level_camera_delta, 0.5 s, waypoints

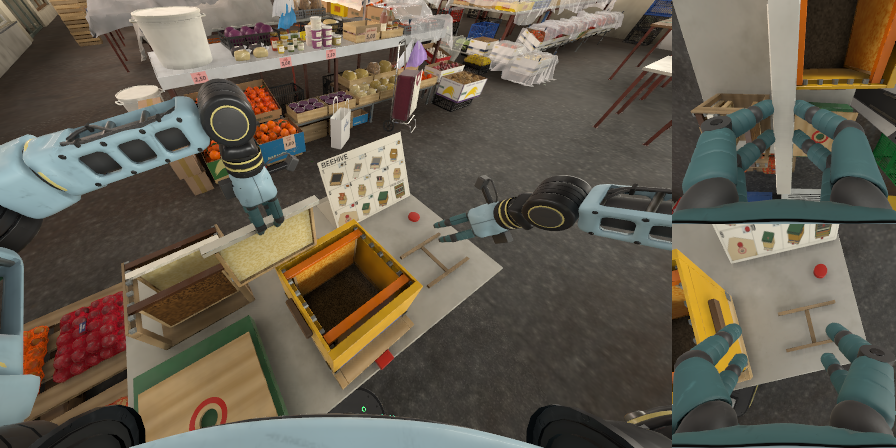R 310 442 360, -17 86 48, 94 0 34, 84, tips 19 -50 131, 19 50 131, -19 50 131, -19 -50 131. L -148 356 305, -1 100 -1, 57 0 -82, 15, tips 19 15 129, 19 -16 130, -19 -15 130, -19 15 130. Base. Head 0 50. Camera 1519, 0 77 64, 100 0 0

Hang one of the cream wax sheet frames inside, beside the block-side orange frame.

R501500500500500500501t500500500i500500500m500501499r500499500 L709500420501498499486t500471483i500544465m500544465r500457466 B500500500
